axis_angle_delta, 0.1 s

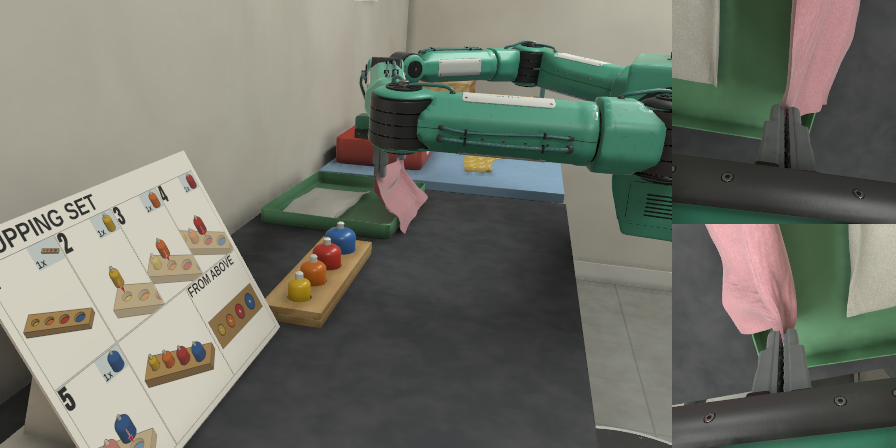R 645 -178 125, 0 0 -100, 99 11 -1, 2. L 623 14 126, 0 -1 -100, -99 -13 0, 2. Base. Camera 108 1357 478, 40 -86 -32, -90 -43 3

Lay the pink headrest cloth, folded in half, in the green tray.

right position: 3.5 0.4 -2.9; rotation: 0.06 -1.00 -0.04 0.3; gripper: 0.6
left position: 3.5 0.5 -2.7; rotation: -0.09 -1.00 0.02 0.4; gripper: 0.0
base: 0.0 0.0 0.0
